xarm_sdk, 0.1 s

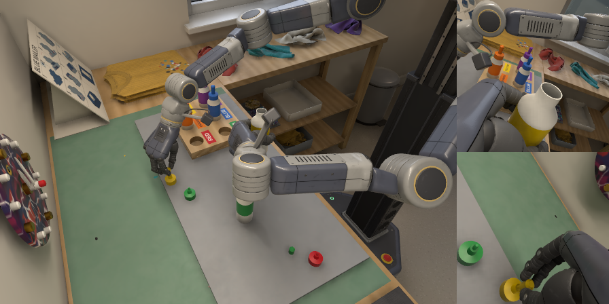R 704 -184 69, 0 -5 -100, 87 50 -2, 6, tips 14 35 124, 24 56 126, 6 56 125, -10 43 56, -22 42 51. L 484 -37 233, -82 -29 -50, -34 94 0, 17, tips 15 -28 124, 24 -58 124, 6 -62 125, -10 -43 56, -22 -42 51. Base. Camera 805 423 731, -31 -63 -71, -89 45 -1
right.set_servo_cartesian([704.0, -184.2, 69.1, -178.8, 2.5, 120.1])
right.set_gripper_position(51)
right.move_thumb(14.5, 35.1, 124.1)
right.move_index(23.8, 55.7, 125.6)
right.move_middle(5.7, 56.1, 125.4)
right.move_ring(-10.1, 43.3, 55.8)
right.move_little(-21.9, 42.0, 50.9)
left.set_servo_cartesian([483.7, -37.1, 233.1, 179.5, -60.3, -159.7])
left.set_gripper_position(154)
left.move_thumb(15.3, -27.9, 123.5)
left.move_index(23.5, -58.1, 124.0)
left.move_middle(6.3, -62.4, 124.5)
left.move_ring(-9.7, -42.5, 56.1)
left.move_little(-22.0, -41.6, 51.2)
base.move(0.0, 0.0, 0.0)

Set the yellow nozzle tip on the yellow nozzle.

right.set_servo_cartesian([704.0, -184.5, 64.0, -178.8, 2.5, 120.1])
right.set_gripper_position(0)
right.move_thumb(14.3, 43.5, 121.5)
right.move_index(22.8, 51.3, 123.5)
right.move_middle(5.6, 51.2, 123.3)
right.move_ring(-10.1, 43.0, 55.7)
right.move_little(-21.3, 41.6, 50.9)
left.set_servo_cartesian([483.6, -37.0, 233.2, 179.5, -60.3, -159.6])
left.set_gripper_position(21)
left.move_thumb(16.1, -36.7, 121.7)
left.move_index(23.2, -54.6, 123.5)
left.move_middle(5.8, -57.3, 122.8)
left.move_ring(-9.9, -42.2, 56.1)
left.move_little(-21.4, -41.1, 51.8)
base.move(0.1, -0.2, 0.0)
